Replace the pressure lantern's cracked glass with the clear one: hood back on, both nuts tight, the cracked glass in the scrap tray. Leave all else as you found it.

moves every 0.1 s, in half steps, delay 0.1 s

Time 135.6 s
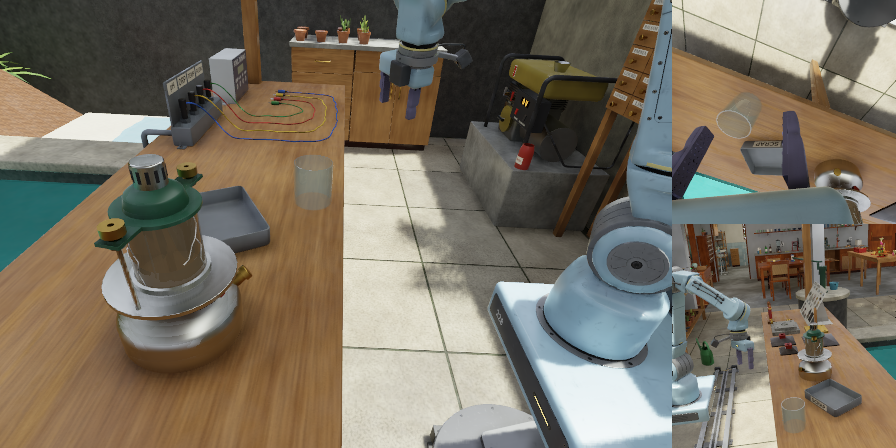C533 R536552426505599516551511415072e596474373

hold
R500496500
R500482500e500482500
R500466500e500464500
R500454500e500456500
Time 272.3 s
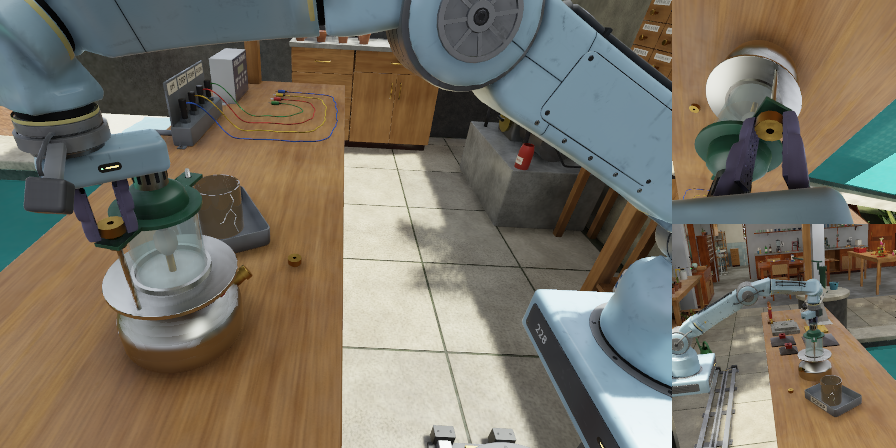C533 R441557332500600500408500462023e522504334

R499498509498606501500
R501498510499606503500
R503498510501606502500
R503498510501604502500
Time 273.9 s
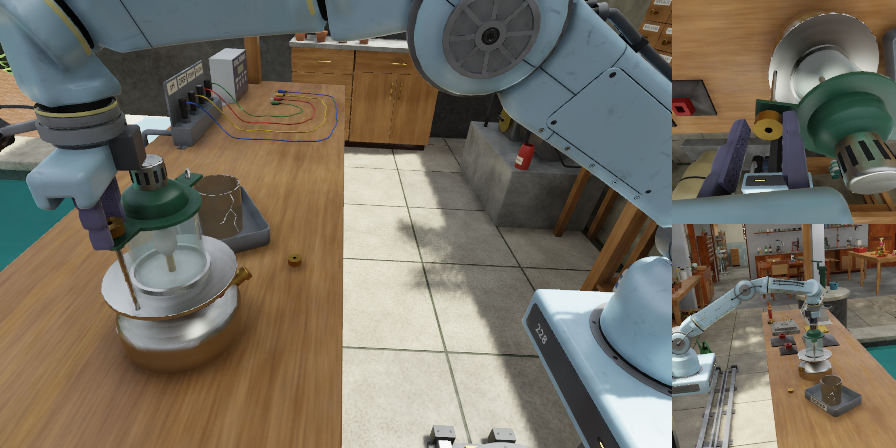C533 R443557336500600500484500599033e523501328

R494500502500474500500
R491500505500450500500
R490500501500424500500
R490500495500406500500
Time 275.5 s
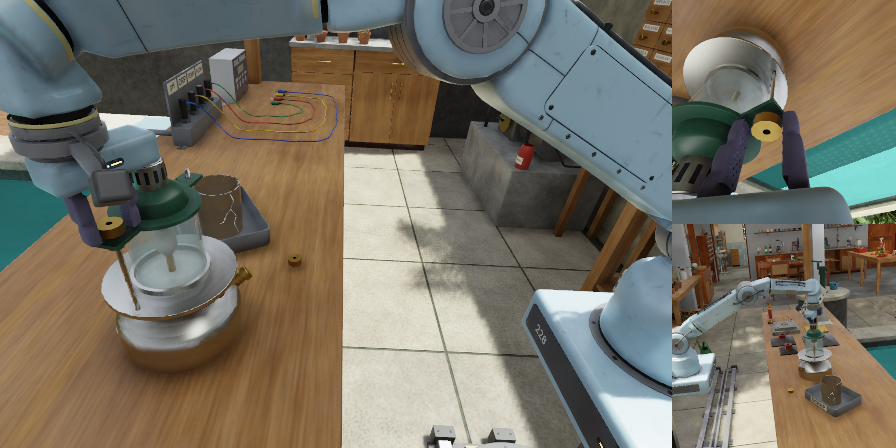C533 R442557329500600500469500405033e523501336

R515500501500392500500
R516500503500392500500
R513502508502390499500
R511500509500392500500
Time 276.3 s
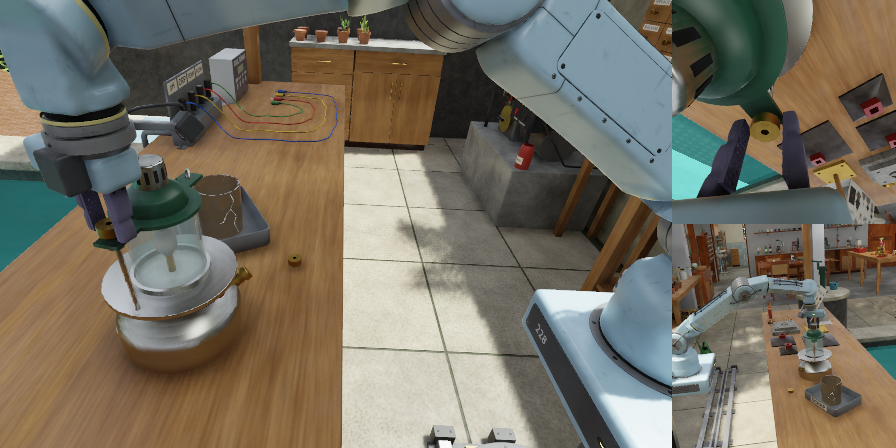C533 R447557332500600500596500473033e527497346

R498502513500400500500e497512530
R495500512500398500500e491526543
R492500513500406500500e490532541
R492500509500424500500e490524522
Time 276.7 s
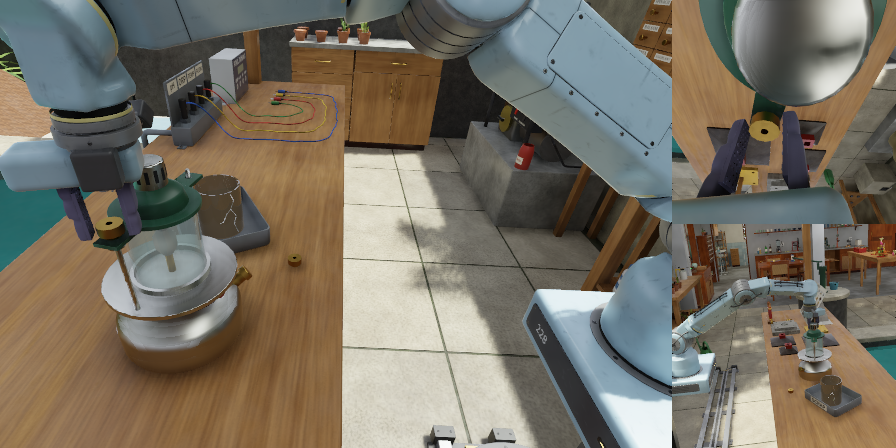C533 R447557335500600500589500547033e525502354

R494500502500448500500
R496500499500474500500
hold
hold
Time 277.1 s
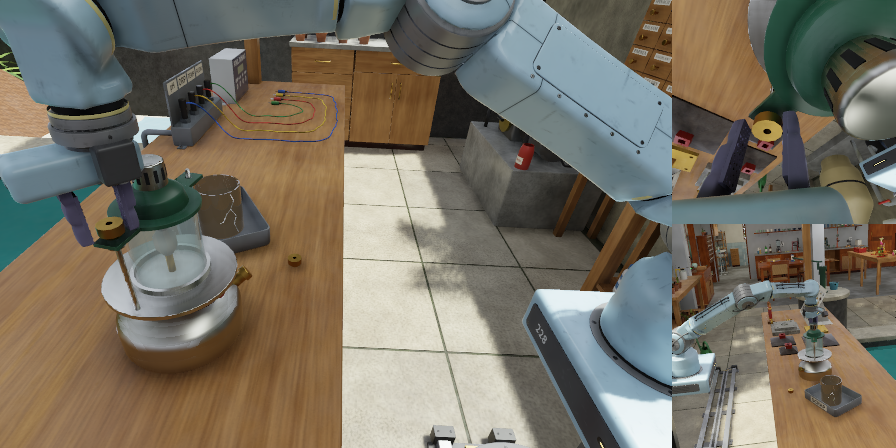C533 R445557335500600500569500572033e524503354

hold
R500500500500500500484
hold
hold
hold
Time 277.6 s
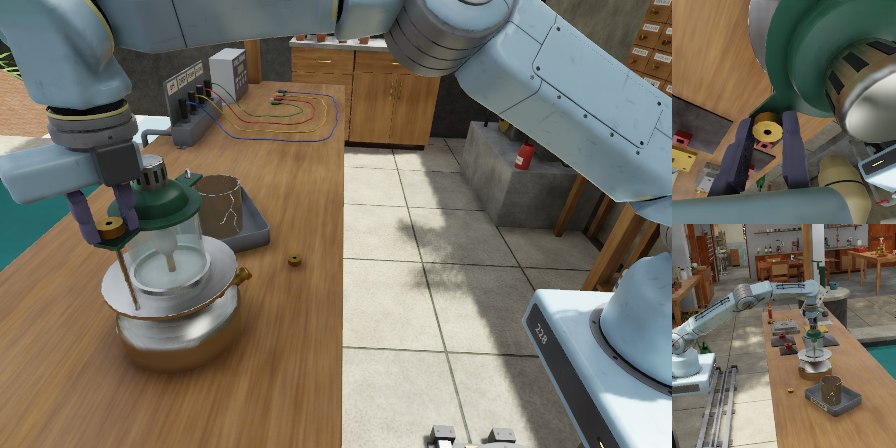C533 R445557335500600500569500572025e524503354

hold
hold
R503500501500512500500
R501500497500536500490
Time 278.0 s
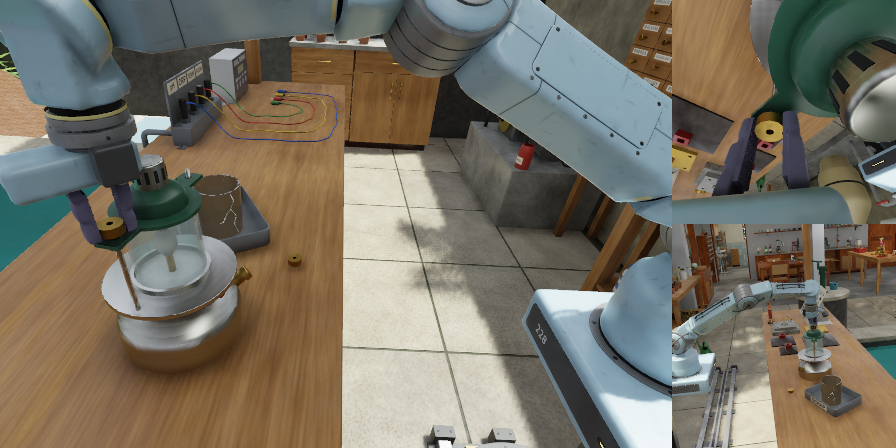C533 R445557335500600500571500570024e524503354

R503500495500560500500
R504500492500582500500e505480471
R503500491500592500500
R501500491500596500500
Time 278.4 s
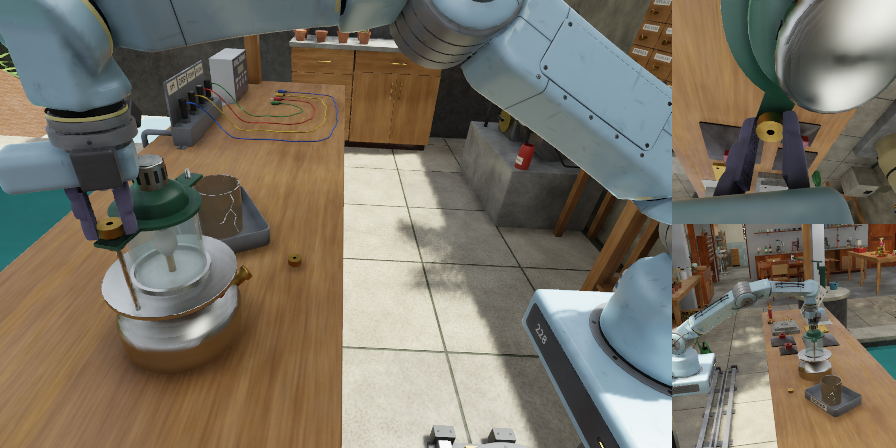C533 R446557334500600500598500521023e525500350

R499500490500600500500
R497500490500600500500
R495500491500602500500
R493500492500602500500
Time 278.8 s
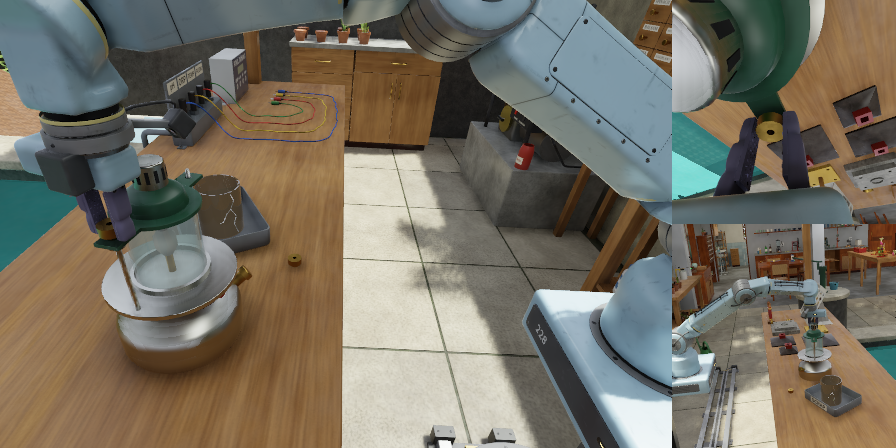C533 R446557332500600500586500449023e525499345

R491500492500604500500
R490500495500604500500
R489500497500606500500
R487500500500606500500
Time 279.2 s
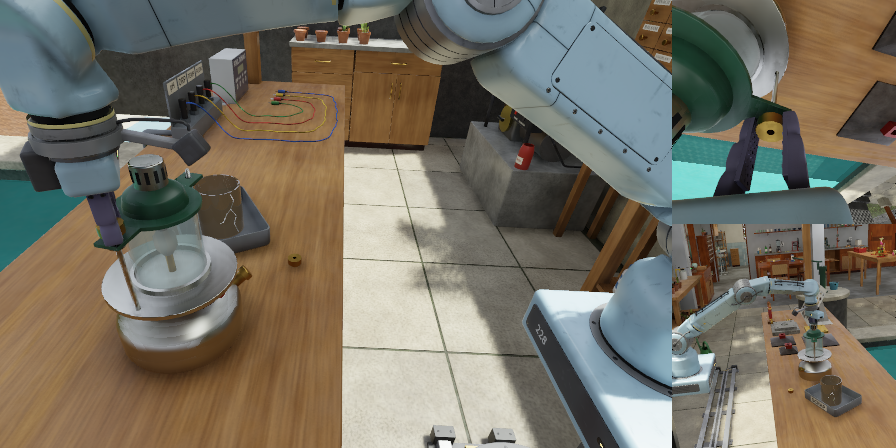C533 R444557330500600500526500403023e524500341

R488500502501608502500
R489500504501608502500
R487500506498608501500
R488500510498610501500e492512494
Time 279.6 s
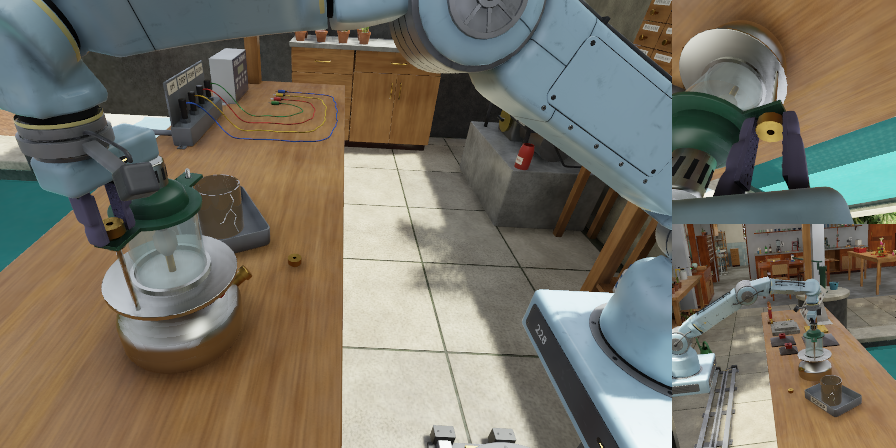C533 R442557330500600500447500415023e523503337

R491500511501612502500e495508497
R494500513501610502500
R494500514501610502500
R496500514501608502500
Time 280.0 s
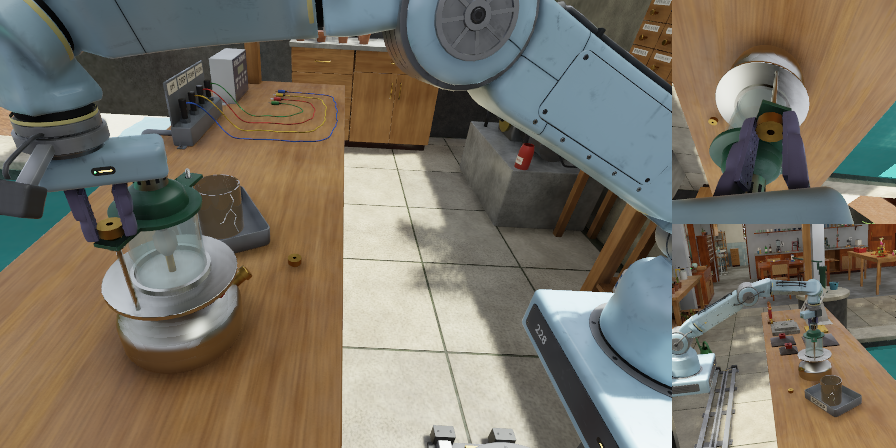C533 R440557332500600500402500481023e522504335

R499500515501606502500
R502500514501604502500
R504500513501606502500
R506500511501606502500
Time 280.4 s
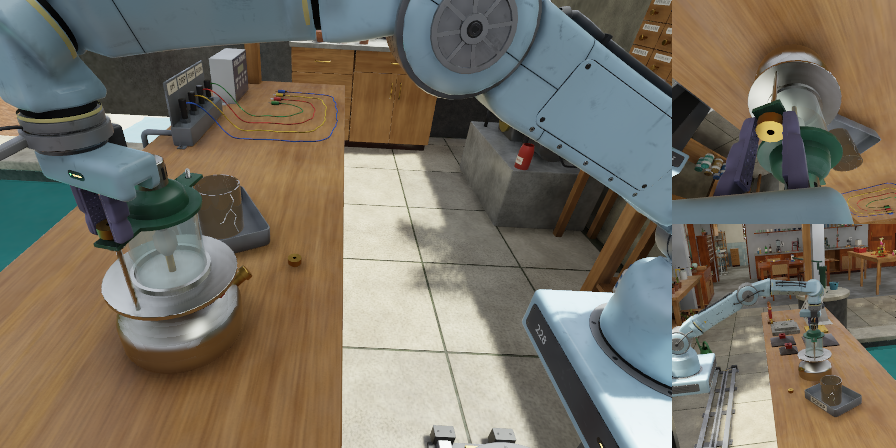C533 R441557334501600500418500557023e522504333

R506500511501602502500
R507500508501584502500
R504500505501562502500
R501500504500534500500
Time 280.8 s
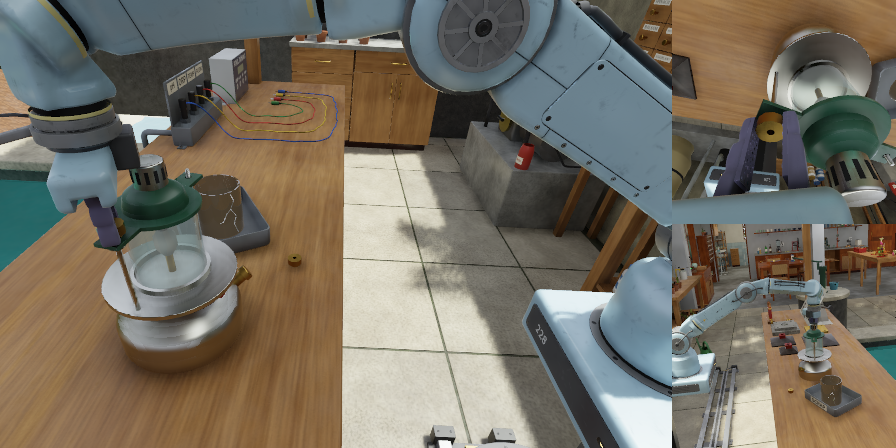C533 R442558336500600500468500595023e523502331

hold
hold
R499500503501500502510
hold
